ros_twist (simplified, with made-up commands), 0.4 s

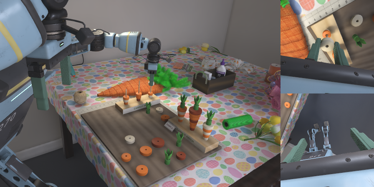R 378 -210 455, 0 0 -100, 0 -100 0, 110. L 547 575 140, 0 -1 -100, 3 -100 1, 32. Base. Camera 610 -663 704, -9 88 -46, 99 12 5

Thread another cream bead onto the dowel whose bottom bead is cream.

right_twist: {linear: {x: 0.000, y: 0.000, z: 0.000}, angular: {x: 0.00, y: 0.00, z: 0.00}}
right_gripper: {position: 0.110}
left_twist: {linear: {x: 0.000, y: 0.003, z: -0.103}, angular: {x: 0.00, y: 0.00, z: 0.00}}
left_gripper: {position: 0.023}
cmd_vel: {linear: {x: 0.000, y: 0.000}, angular: {z: 0.000}}
